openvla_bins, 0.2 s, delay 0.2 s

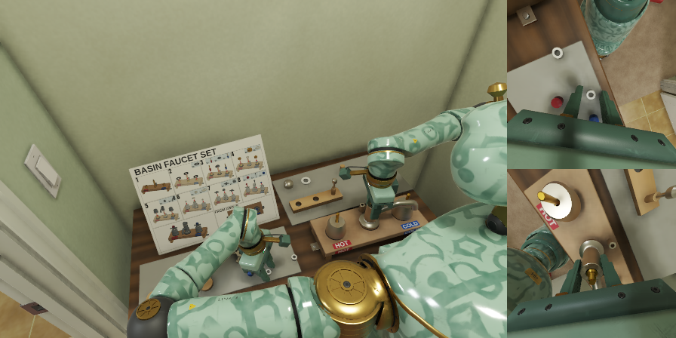R 331 112 853, 12 71 70, 1 -70 71, 34. L 40 284 854, 32 74 60, -37 68 -64, 32. Base. Camera 1675, -10 -71 -70

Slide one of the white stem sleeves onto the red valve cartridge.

128 128 129 128 128 128 103 128 127 128 128 128 128 23 128 128 128
